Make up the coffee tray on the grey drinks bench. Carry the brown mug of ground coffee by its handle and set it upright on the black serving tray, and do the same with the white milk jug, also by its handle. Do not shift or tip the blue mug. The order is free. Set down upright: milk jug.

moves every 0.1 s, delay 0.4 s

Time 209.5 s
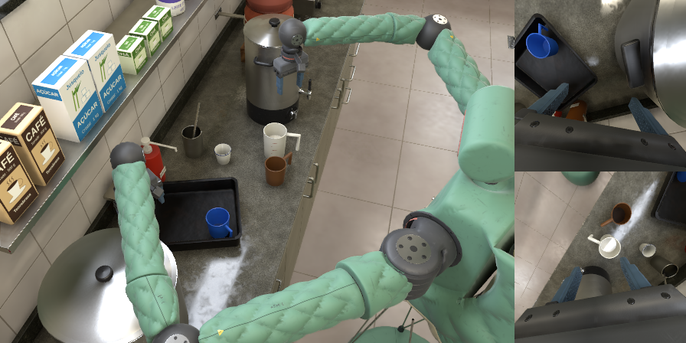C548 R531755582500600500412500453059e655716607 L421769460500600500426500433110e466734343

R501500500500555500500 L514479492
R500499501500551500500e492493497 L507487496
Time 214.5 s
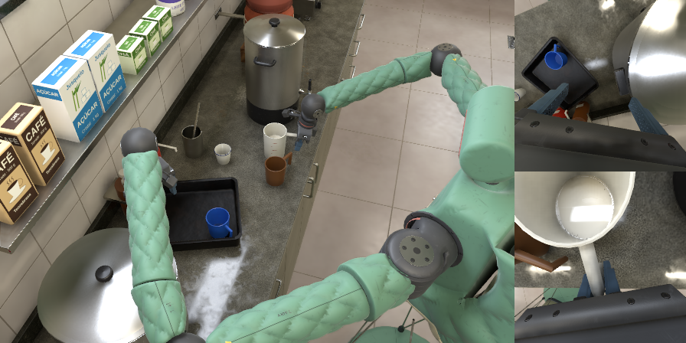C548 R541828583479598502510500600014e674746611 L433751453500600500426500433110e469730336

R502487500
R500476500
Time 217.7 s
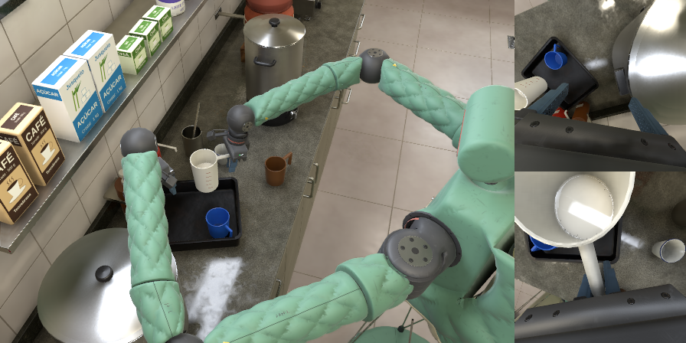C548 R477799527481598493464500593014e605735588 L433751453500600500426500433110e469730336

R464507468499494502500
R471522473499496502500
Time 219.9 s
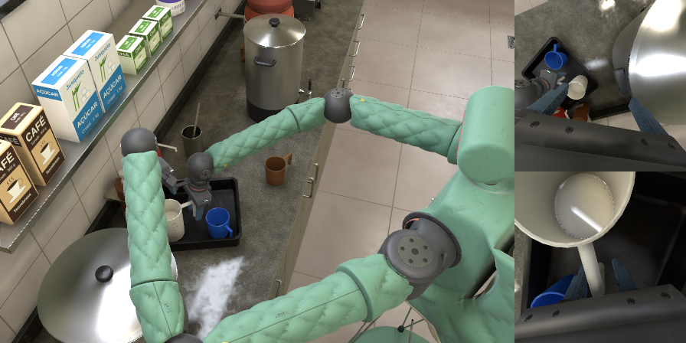C548 R448827502483598489447500585044e574752557 L433751453500600500426500433110e469730337

hold
R501498499
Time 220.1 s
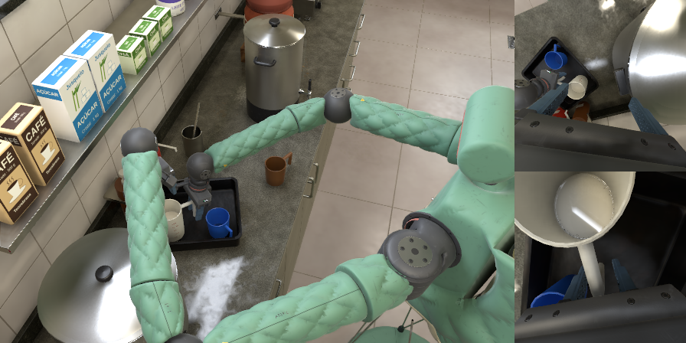C548 R448827502483598489447500585044e574752557 L433751453500600500426500433110e469730337

hold
hold
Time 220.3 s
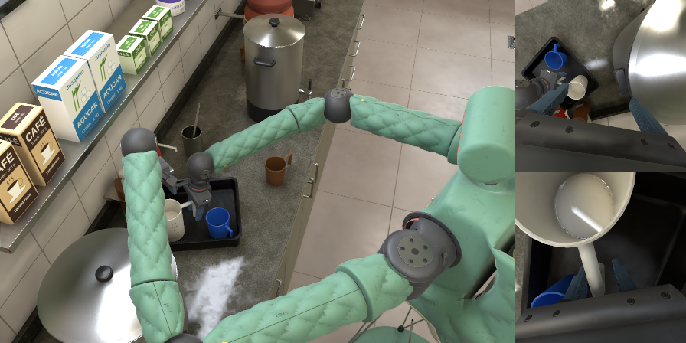C548 R448827502483598489447500585044e574752557 L433751453500600500426500433110e469730336

hold
R502491500
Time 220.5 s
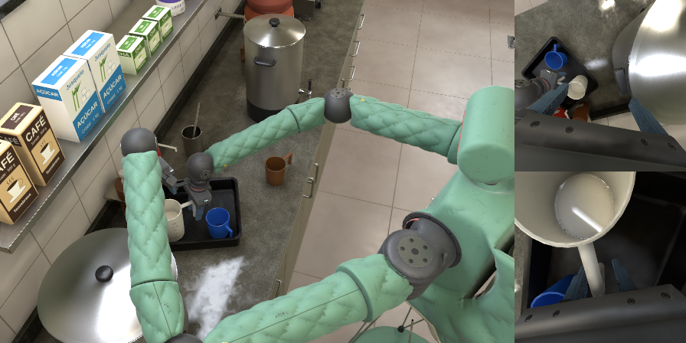C548 R448827502483598489447500585044e574752557 L433751453500600500426500433110e469730336

R502482500
R501470500
R502461500
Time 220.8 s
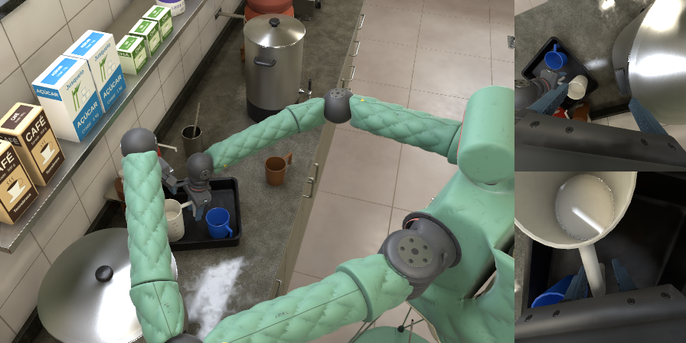C548 R448827502483598489447500585044e574752557 L433751453500600500426500433110e469730336

R504453501
R507450505
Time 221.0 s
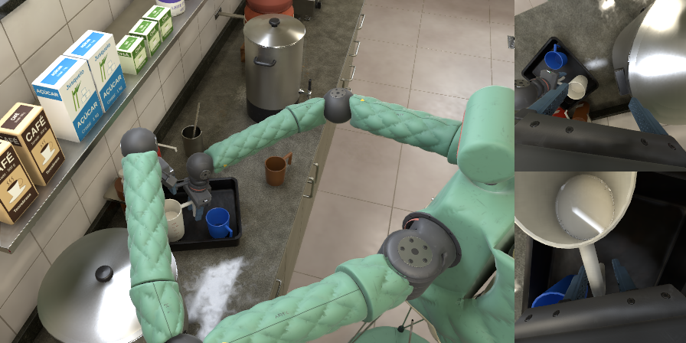C548 R448826502483598489447500585044e574752557 L433751453500600500426500433110e469730336

R518455513501499500500
R531465522501497499500
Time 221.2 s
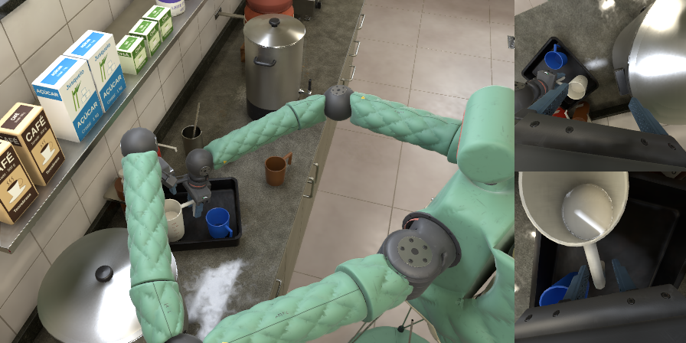C548 R448818502483598489447500585044e574746558 L433751453500600500426500433110e469730336

R540481528501496498500
R543493532501496497500
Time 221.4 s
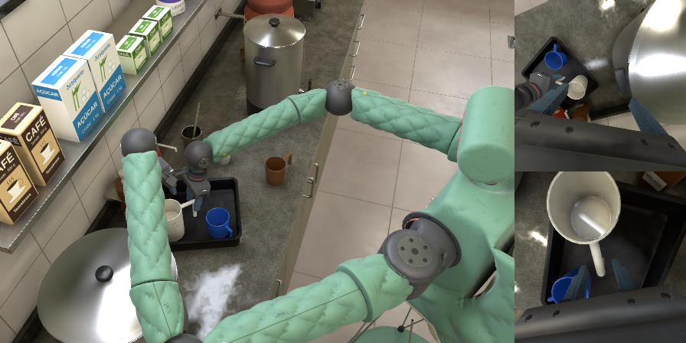C548 R448811502483598489447500585044e575744559 L433751453500600500426500433110e469730336

R545499533502496497500
R545500532502496497500
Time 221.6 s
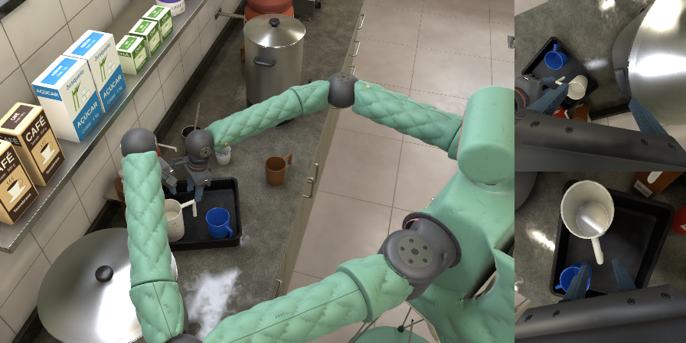C548 R453800505483598490446499584044e580736566 L433751453500600500426500433110e469730337

R546501532502496497500
R546500533502496496500
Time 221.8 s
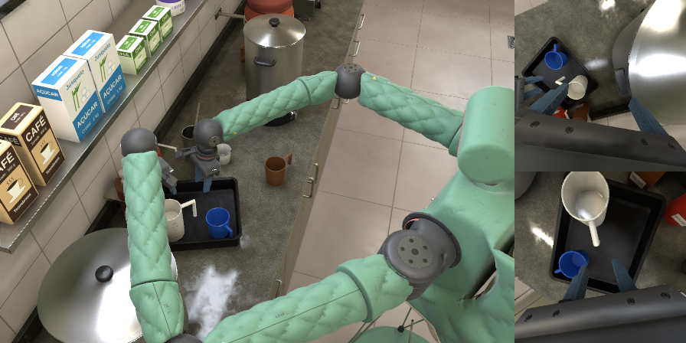C548 R459797510484598490444499583044e583735570 L433751453500600500426500433110e469730337

R546500533502496497500
R546500533502496497500
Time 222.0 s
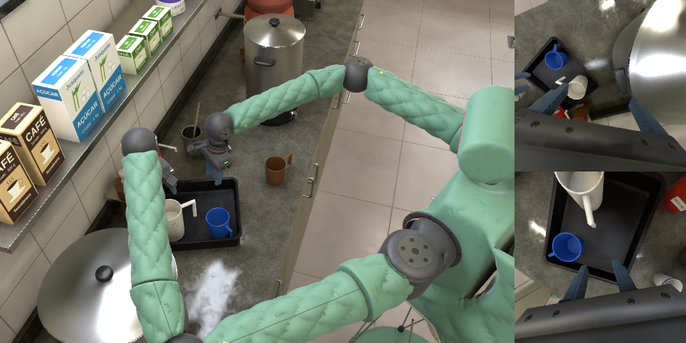C548 R470797519486599491441499581044e595734580 L433751453500600500426500433110e469730336

R546501534501496497500e534498520
R545500533501496497500e533499518
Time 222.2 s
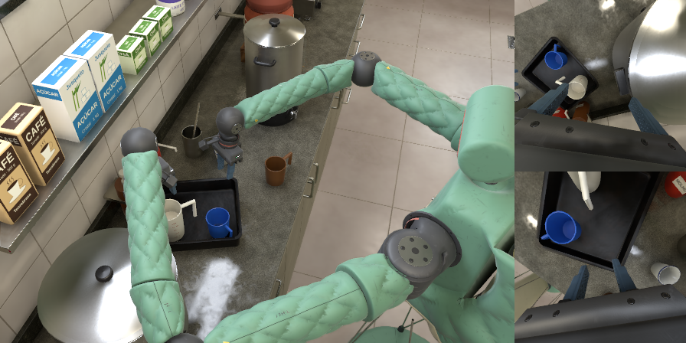C548 R477797524488599492440499580044e599734583 L433751453500600500426500433110e469730336

R545500532502496497500e534500517
R545498532503495497500
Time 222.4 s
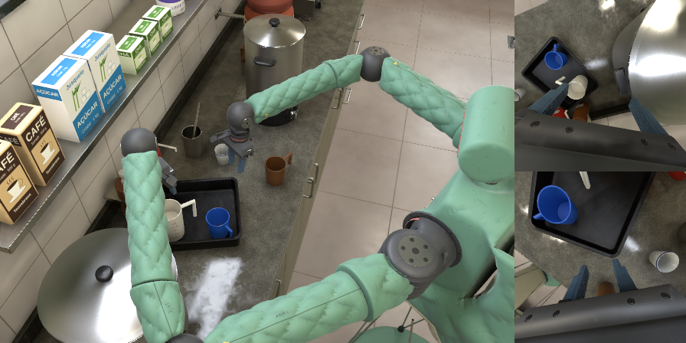C548 R487797531490599493437499578044e607733589 L433751453500600500426500433110e469730336

R546501533502495497500
R545500533502496497500
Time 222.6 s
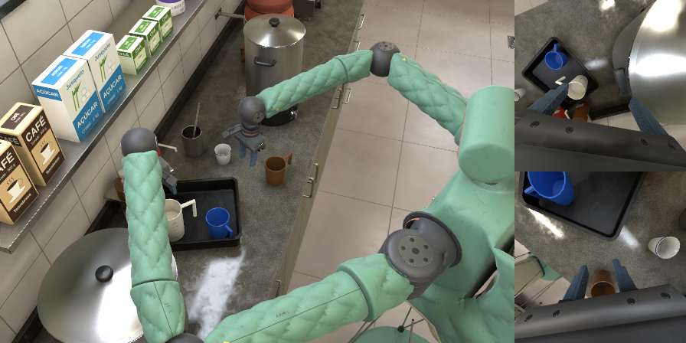C548 R496798538492600494435500576044e616732594 L433751453500600500426500433110e469730336

R544503532502497498500
R542507530502497498500
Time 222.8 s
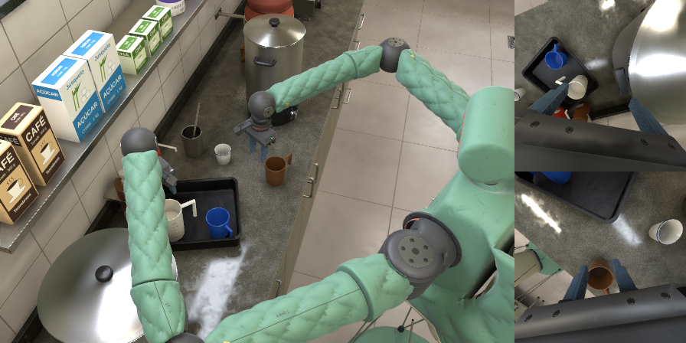C548 R505798545494600495433500574044e625731599 L433751453500600500426500433110e469730336

R533515524502497498500e525507507
R522520516e512508503
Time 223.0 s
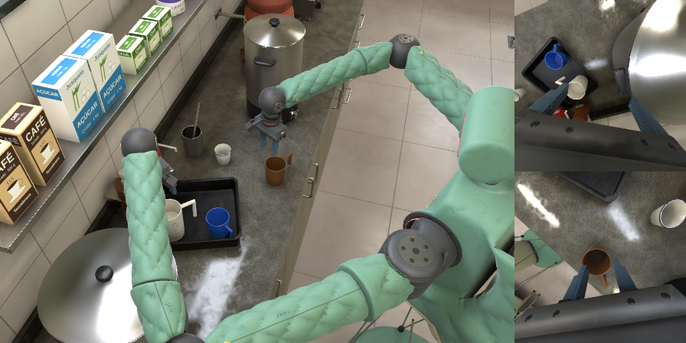C548 R515798552496600497430500571044e634731603 L433751453500600500426500433110e469730336

R511518507
R505513502
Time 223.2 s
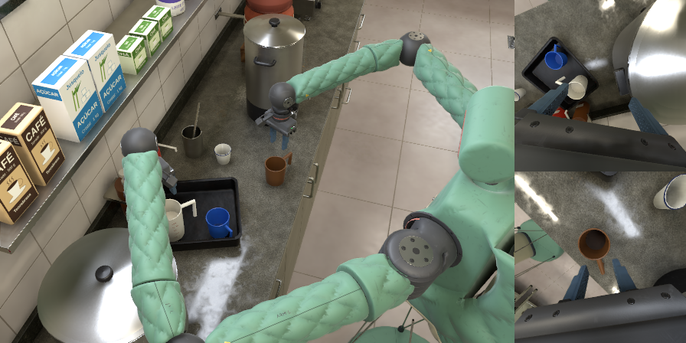C548 R524799559498600498428500570044e643731606 L433751453500600500426500433110e469730336

R501505500
hold
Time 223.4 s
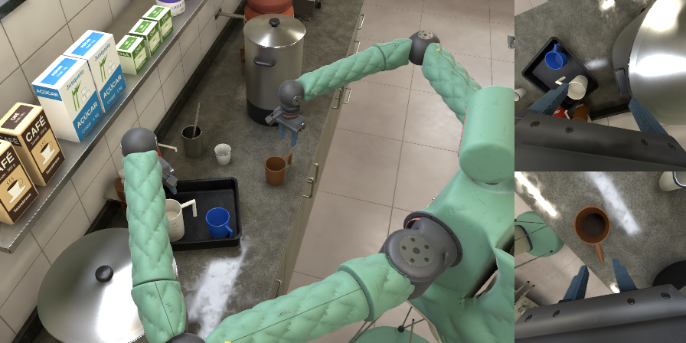C548 R532802565499600500427500568044e651732608 L433751453500600500426500433110e469730336

hold
hold
